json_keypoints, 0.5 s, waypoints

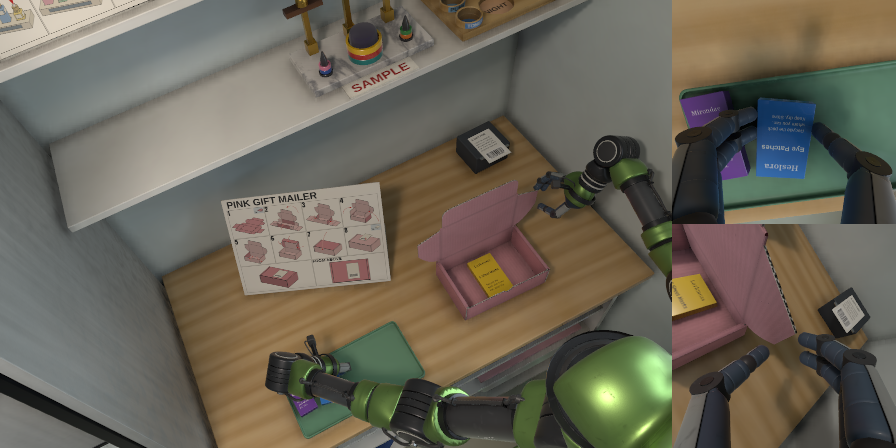R 638 -209 168, 60 31 -74, 77 -45 44, 32, tips 0 -25 145, 12 24 147, -12 24 146. L 526 494 29, 20 -4 -98, -21 -98 0, 59, tips 0 39 145, 12 -37 147, -12 -36 147. Base. Camera 14 487 1411, 55 -13 -83, -42 -90 -14
{"right": {"points": [566.0, -245.3, 256.9, 618.1, -196.9, 156.9, 658.2, -220.4, 179.8], "thumb": [0.0, -24.9, 145.1], "index": [11.5, 23.9, 146.7], "middle": [-11.5, 24.2, 146.3]}, "left": {"points": [501.5, 498.7, 146.2, 517.3, 455.3, 28.7, 534.1, 532.1, 28.9], "thumb": [0.0, 39.0, 145.5], "index": [11.5, -37.4, 146.7], "middle": [-11.5, -36.0, 146.6]}, "base": [0.0, 0.0, 0.000]}

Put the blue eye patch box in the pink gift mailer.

{"right": {"points": [565.0, -246.4, 256.9, 617.4, -197.9, 157.0, 657.2, -221.3, 179.8], "thumb": [0.0, -25.1, 145.1], "index": [11.5, 23.9, 146.1], "middle": [-11.5, 23.5, 146.0]}, "left": {"points": [500.9, 498.5, 179.7, 519.2, 464.3, 62.3, 531.9, 522.7, 62.5], "thumb": [0.0, 20.0, 142.1], "index": [11.5, -22.5, 144.6], "middle": [-11.5, -22.7, 144.6]}, "base": [0.1, -0.3, 0.000]}
